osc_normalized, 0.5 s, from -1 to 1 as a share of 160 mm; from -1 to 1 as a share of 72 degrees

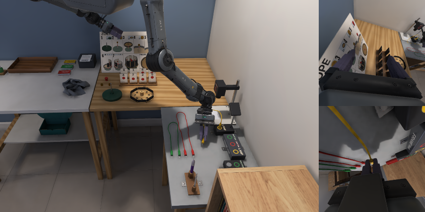R -10 -585 44, -63 -25 -73, 21 -97 15, 10. L 398 217 293, 39 -76 -52, -85 -51 10, 94. Base. Camera -847 -777 897, 69 37 -62, 49 -87 2

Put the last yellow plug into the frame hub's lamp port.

[-0.013, -0.294, 0.255, -0.364, -0.248, -0.134, 1.00, 0.000, 0.000, 0.000, 0.000, 0.000, 0.000, -1.00, 0.000, 0.000, 0.000]
